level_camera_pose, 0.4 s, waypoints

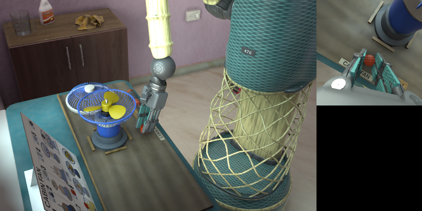R -33 822 994, -26 94 -22, -66 0 76, 26. Camera 864, 1 59 81, 100 -2 0
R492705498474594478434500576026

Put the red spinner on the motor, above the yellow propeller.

R495690501487594469408500538000
